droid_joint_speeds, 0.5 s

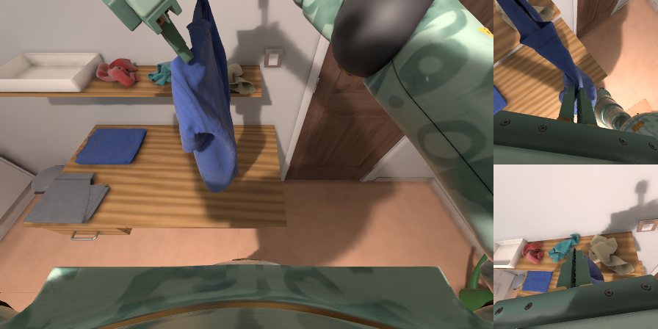R joints 105 -14 -81 32 -134 61 27, 688 105 1513, 82 29 -50, 26 -96 -13, 3. L joints 100 38 -65 106 132 -117 -122, 447 113 1462, 32 -28 -90, -77 -63 -8, 6. Torso joints 579. Base. Head 0 54. Camera 89 -3 1607, 58 0 -81, 0 -100 0

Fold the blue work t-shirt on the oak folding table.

[0.00, 0.02, 0.00, 0.04, 0.00, 0.01, 0.01, 0.99, 0.00, -0.01, 0.00, 0.00, 0.00, 0.00, 0.01, 0.94, 0.000, 0.004, 0.108, -0.005, 0.00, 0.00]
